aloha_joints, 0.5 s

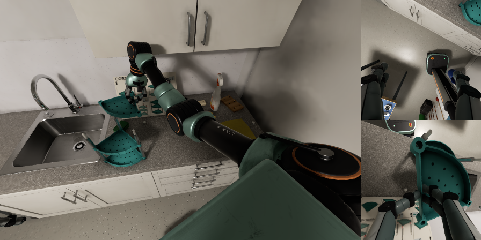R joints 63 -3 50 16 -108 -73, 690 -137 329, 6 29 -95, 13 95 30, 0, tips 0 -9 143, 12 5 146, -12 5 146. L joints -15 128 129 -68 55 -53, 381 351 349, 0 0 -100, 0 -100 0, 126, tips 0 75 145, 12 -74 147, -12 -74 147. Torso joints 934. Base. Head -32 48. Camera 122 -42 784, 57 -35 -74, -53 -85 0
[-0.260, 2.237, 2.255, -1.194, 0.955, -0.917, 1.00, 0.000, 0.075, 0.145, 0.012, -0.074, 0.147, -0.012, -0.074, 0.147, 1.107, -0.061, 0.871, 0.280, -1.885, -1.281, 0.00, 0.000, -0.009, 0.143, 0.012, 0.005, 0.146, -0.012, 0.005, 0.146, 0.934, 0.000, 0.000, 0.000, -0.558, 0.837]

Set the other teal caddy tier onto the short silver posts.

[-0.260, 2.241, 2.255, -1.191, 0.953, -0.919, 1.00, 0.000, 0.075, 0.145, 0.012, -0.074, 0.147, -0.012, -0.074, 0.147, 1.143, -0.183, 0.768, 0.282, -1.909, -1.520, 0.00, 0.000, 0.014, 0.131, 0.012, -0.014, 0.135, -0.012, -0.015, 0.135, 0.934, 0.000, 0.000, 0.000, -0.556, 0.837]
